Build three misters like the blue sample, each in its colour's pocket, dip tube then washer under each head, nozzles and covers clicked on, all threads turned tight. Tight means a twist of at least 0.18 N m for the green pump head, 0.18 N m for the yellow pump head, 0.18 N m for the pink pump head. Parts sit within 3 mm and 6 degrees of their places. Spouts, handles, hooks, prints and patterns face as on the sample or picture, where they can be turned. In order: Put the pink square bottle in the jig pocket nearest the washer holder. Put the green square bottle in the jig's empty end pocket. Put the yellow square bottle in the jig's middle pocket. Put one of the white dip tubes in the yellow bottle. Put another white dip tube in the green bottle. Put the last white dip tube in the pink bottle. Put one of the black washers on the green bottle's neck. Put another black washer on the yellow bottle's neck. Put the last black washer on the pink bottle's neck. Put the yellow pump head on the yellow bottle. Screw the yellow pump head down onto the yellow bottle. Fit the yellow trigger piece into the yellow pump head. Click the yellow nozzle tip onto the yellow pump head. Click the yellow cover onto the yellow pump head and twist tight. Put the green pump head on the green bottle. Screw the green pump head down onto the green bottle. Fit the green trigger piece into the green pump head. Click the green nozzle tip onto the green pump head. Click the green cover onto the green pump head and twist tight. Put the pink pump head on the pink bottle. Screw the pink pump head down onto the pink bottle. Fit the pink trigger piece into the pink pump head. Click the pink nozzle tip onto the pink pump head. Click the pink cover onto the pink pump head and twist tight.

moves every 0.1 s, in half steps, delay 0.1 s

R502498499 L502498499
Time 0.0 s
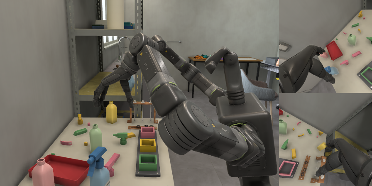C515 R499564569500600500403500526096t515488623i521606624m504606625r487607622l472604602e579561595 L479560443500600500597500474096t515512623i521394624m504394625r487393622l472396602e527552373

hold
Li501500500r500511501l500502501
Li502500500m501500500r500542494l502524507
Li502500500m502500500r502563467l506554496
Lr503549448l507560467
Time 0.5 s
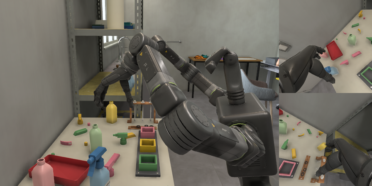C515 R499564569500600500403500526096t515488623i521606624m504606625r487607622l472604602e578561595 L479560443500600500597500474096t515512623i523395624m505394625r487426619l473413608e527552373

Ll504536455
Ll501509467
Ll500499486
Lr500499495l501500495
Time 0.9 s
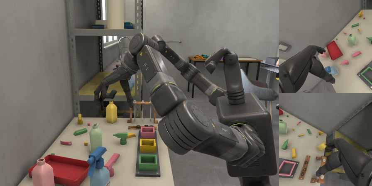C515 R499564569500600500403500526096t515488623i521606624m504606625r487607622l472604602e578561595 L479560443500600500597500474096t515512623i523394624m506394625r490461570l478462563e527552373

R504492499 L504492499l501499497
R506478498501500502500e499490496 L506480498501500502500r500500498e489502506
R508462497e500476494 L508464497r500500499e487494511
R508450497e503462491 L508452497e487484513
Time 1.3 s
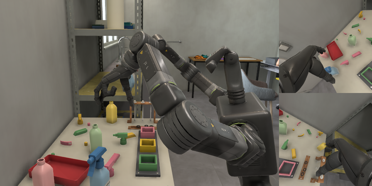C515 R499560569499600500403499526096t515488623i521606624m504606625r487607622l472604602e579559594 L480557443499600500597501474096t515512623i523394624m506394625r490460567l479461560e525551374

R506446498e503456489 L508446497e491474516
R504438499e502448487 L504438499e494466519
R502444499e504448486 L502444499e497464516
R500452500e507452489 L500452500e502464512
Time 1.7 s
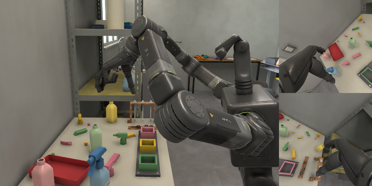C515 R500549568499600500403499526096t515488623i521606624m504606625r487607622l472604602e579549592 L481545442499600500597501474096t515512623i523394624m506394625r490460566l479461560e524545377

R500460500e506458492 L500460500e503468508
R500458500e506458492 L500458500e501468508
R502454499e508454491 L502454499e503464508
R502452499e506452492 L502454499e503464509
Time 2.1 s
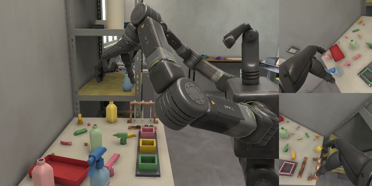C515 R500542569500600500403499526096t515488623i521606624m504606625r487607622l472604602e580542590 L480538443500600500597501474096t515512623i523394624m506394625r490460566l479461560e525540378

R502454499e506454492 L502454499e501464510
R499452498e506450492 L498452501e500464513
R497456499e504452492 L498454501e500464513
R498452501e503450491 L498452501e498466513
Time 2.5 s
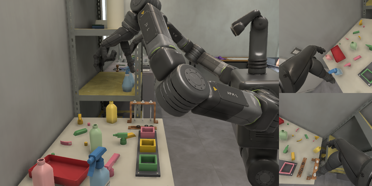C515 R500532569499600500403499526096t515488623i521606624m504606625r487607622l472604602e582529588 L480528443500600500597500474096t515512623i523394624m506394625r490460566l479461560e525531381

R500456500e504454492 L500456500e496468514
R500464500e505458496 L500466500e496476512
R500480500e504472499 L500478500e493488511
R500490500500500500500 Le493500511
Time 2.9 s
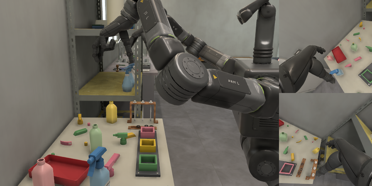C515 R499525569500600500403499526096t515488623i521606624m504606625r487607622l472604602e583521587 L479521443499600500597501474096t515512623i523394624m506394625r490460566l479461560e524526383

L502498499499500498500
L502498499
R504494499500500500500
hold
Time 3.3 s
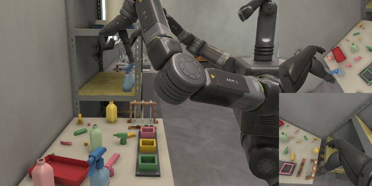C515 R499525569500600500403500526096t515488623i521606624m504606625r487607622l472604602e583521587 L479521443501600500597499474096t515512623i523394624m506394625r490460566l479461560e524526384

R504496499 Li500502501
R513508500 L496508499t500495501i500507501m500505500
R528528503 L485528499500504500500e505508484
R552556510 L470558498500508500500t500496501m500505500e504526475
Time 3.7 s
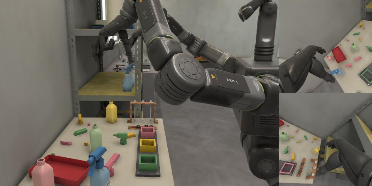C515 R501527569500600500403500526096t515488623i521606624m504606625r487607622l472604602e585523589 L478524443501600500596499473094t515508624i523401626m506398625r490460566l479461560e524527383

R574580513 L459582497501510502500t500494501m500502500e503542472
R589600514 L449604498501514502500t500487502i500504501m500505500r500499498l500500498
R593604513 L445610499500518500500t500499500i501500500m500502500r500499500l500501500
R596604514 L442612498500520500500r500500501l500500501
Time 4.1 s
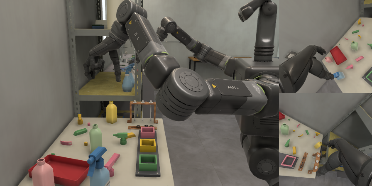C515 R514543572500600500403500526096t515488623i521606624m504606625r487607622l472604602e596531597 L469540443500600500594500466082t515499626i523404626m506402625r490460565l479461559e524534379

R593602513 L442614496501522502500l500500501
R582588511 L441616494501522502500i500499500
R561566507 L442612496501522502500
R539540504 L440614497501522502500
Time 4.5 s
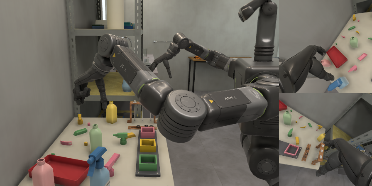C515 R533564574500600500403500526096t515488623i521606624m504606625r487607622l472604602e622543604 L456566442500600500587500451088t515505625i524401625m506402625r490460566l479461560e524550377

L441614499501522502500
R504502501 L440614497500520500500
L442608496500516500500
L453590497501512502500
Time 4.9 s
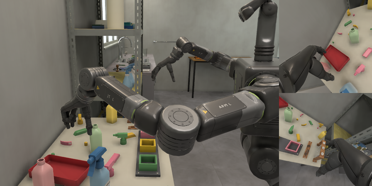C515 R535567575500600500403500526096t515488623i521606624m504606625r487607622l472604602e625543604 L444589442500600499579499439088t515505625i524401626m506402625r490460566l479461560e523559382

L466570499501508502500
L481540500
L493516498501502502500
hold
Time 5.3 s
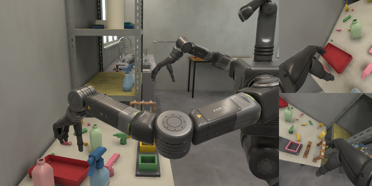C515 R535567575500600500403500526096t515488623i521606624m504606625r487607622l472604602e625543604 L439599442500600500577500436088t515505625i524401626m506402625r490460566l479461560e522563386

hold
L502496499
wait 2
R503496497 L502494499
L502492499
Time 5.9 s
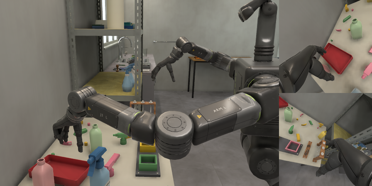C515 R535566575500600500403500526096t515488623i521606624m504606625r487607622l472604602e625543604 L439599442499600500577500436088t515505625i524401626m506402625r490460566l479461560e522563386

hold
hold
hold
B501499501
B508496507
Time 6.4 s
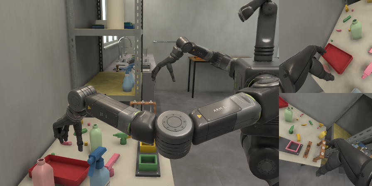C515 R535566575500600500403500526096t515488623i521606624m504606625r487607622l472604602e625543604 L439598442499600500577500436088t515505625i524401626m506402625r490460566l479461560e522563386

B521489519
B535482532
B546477541
B552474546
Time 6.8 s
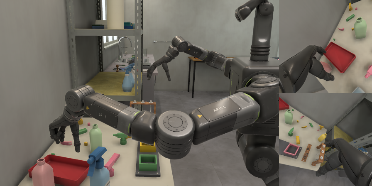C515 R521565576499600500402499519096t515488623i521606624m504606625r487607622l472604602e603543614 L433598437499600500581501441088t515505625i524401626m506402625r490460566l479461560e518563389

B554473547
B550475545
B542479538
B531485529
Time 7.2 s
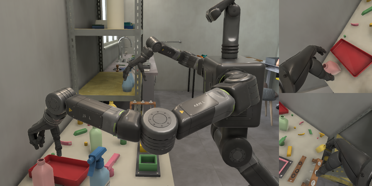C515 R487567579501600500400501506096t515488623i521606624m504606625r487607622l472604602e566543626 L418599430500600499588500452088t515505625i524401626m506402625r490460566l479461560e512563391

B517491516
L508496497
hold
hold
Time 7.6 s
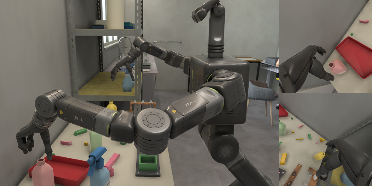C515 R478566578500600500400500502096t515488623i521606624m504606625r487607622l472604602e559543628 L416598427499600500590500456088t515505625i524401626m506402625r490460566l479461560e511563391

hold
hold
hold
hold
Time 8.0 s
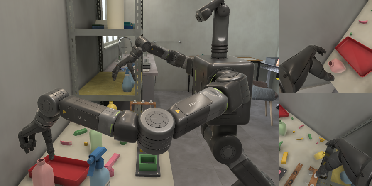C515 R478566578500600500400500502096t515488623i521606624m504606625r487607622l472604602e559543628 L416599427500600500590500456088t515505625i524401626m506402625r490460566l479461560e510563392

hold
hold
hold
hold
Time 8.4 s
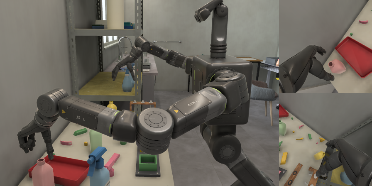C515 R479566578500600500400500502096t515488623i521606624m504606625r487607622l472604602e559543628 L416598426499600500590500456088t515505625i524401626m506402625r490460566l479461560e510563392

E502508
E506530
E511557
E514573
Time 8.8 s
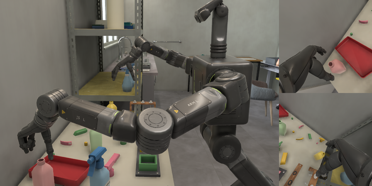C515 R478566578500600500400500502096t515488623i521606624m504606625r487607622l472604602e559543628 L416598427499600500590500456088t515505625i524401626m506402625r490460566l479461560e510563392

E512566
hold
hold
hold
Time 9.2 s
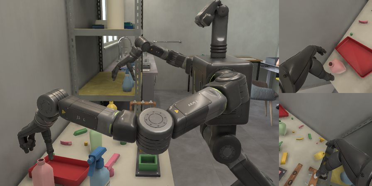C515 R478566578500600500400500502096t515488623i521606624m504606625r487607622l472604602e559543628 L416598427499600500590500456088t515505625i524401626m506402625r490460566l479461560e510563392

hold
hold
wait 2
L502512500t500496500i500504500m500504500
L504528502t500490500i500510500m500510500
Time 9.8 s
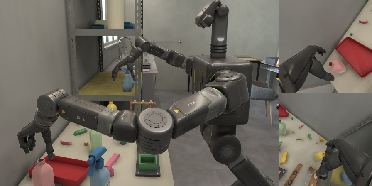C515 R478566578500600500400500502096t515488623i521606624m504606625r487607622l472604602e559543628 L416599427499600500590501456086t515504625i524403626m506403625r490460566l479461560e510563392

L504548502t500489500i500511500m500512500
L502556500t500490500i500511500m501512500
L502558500t500490500i500511500m501512500
L502552498500498500500t500490500i500511500m500512500
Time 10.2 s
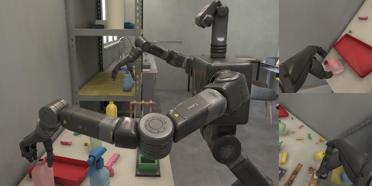C515 R478566578500600500400500502096t515488623i521606624m504606625r487607622l472604602e559543628 L416610427500600500590500455057t515490625i524418626m507419625r490460566l479461560e511568392

L502540498t500490500i500505500m500505500
L502528498t500498500i500505500m500504500
L504522498t500496499i500503499m500503499r500500499
Lt501488498i499506499m500506498r500500497l500500497
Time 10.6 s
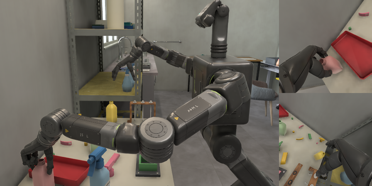C515 R479566578500600500400500502096t515488623i521606624m504606625r487607622l472604602e559543628 L416614427499600500590501456051t515488625i524423626m507423625r490460566l479461560e511570393

Lt502481497i499508499m500508498l501500497
Lr500500497
Lr500500497l501499497
Lr500500497
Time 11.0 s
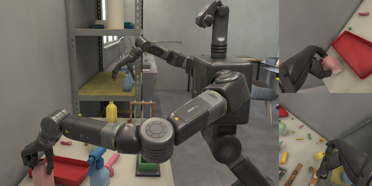C515 R479566578500600500400500502096t515488623i521606624m504606625r487607622l472604602e559543628 L416615427499600500590501456048t515487624i524423625m507424624r490460562l479461556e512570393

hold
L504506498t501483498m499508499r500500497l500500498
L504492498
L506470502500502498500
L512440510500504498500r499499498l500499498
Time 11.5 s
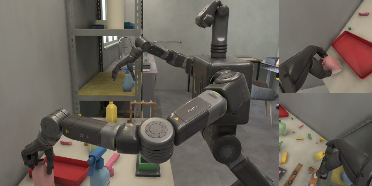C515 R478566578500600500400500502096t515488623i521606624m504606625r487607622l472604602e559543628 L416614427499600500590501456048t515486624i524423625m506423625r491460559l479460553e512570393

L529420531500510500500
L552418557500514500500e507472478
L570430580500520500500t502483498i499508499r500499499l500499499
L578442590500522500500
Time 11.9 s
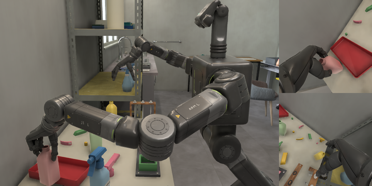C515 R478566578500600500400500502096t515488623i521606624m504606625r487607622l472604602e559543628 L423600435499600500586500450048t515486624i524423625m506423625r490459557l479459551e513565389

L583454598500526500500
L585462598502528498500r500498499
L585470600502530498500
L587474602500532498500
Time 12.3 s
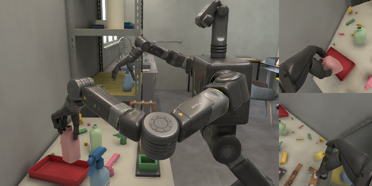C515 R478566578500600500400500502096t515488623i521606624m504606625r487607622l472604602e559543628 L439591454499600500576500435048t516486624i523423625m506424625r490457556l478458551e513565389

L587478602500534500500e485496520
L587482600500534500500e481496527
L589488602502534500500e479500533
L589492604502534498500t500484498
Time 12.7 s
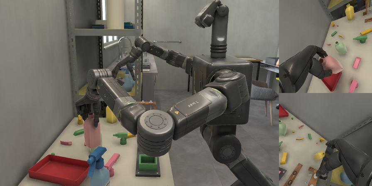C515 R478566578500600500400500502096t515488623i521606624m504606625r487607622l472604602e559543628 L456588475499600499559500419048t516486624i523423625m506424625r490457556l478458551e509564394

L587494602500534500500
L587498600500536500500
L587500600500534500500
L587504600502532498500
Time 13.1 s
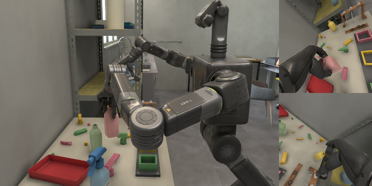C515 R478566578500600500400500502096t515488623i521606624m504606625r487607622l472604602e559543628 L473587496499600500538500408048t515487624i523423625m506424625r490457556l478458551e503566405

L589508602502532500500
L587512600502532500500
L587516598500530500500
L587520600500526500500
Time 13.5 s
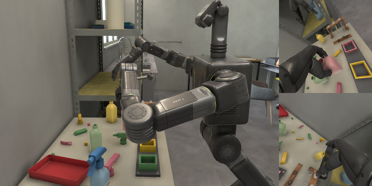C515 R478566578500600500400500502096t515488623i521606624m504606625r487607622l472604602e558543628 L488589514499600500520500402048t515487624i523423625m506424625r490457556l478458551e500567417

L585526598500524500500
L583532594502522500500
L568534576502516500500e502512576
L552534557502510500500
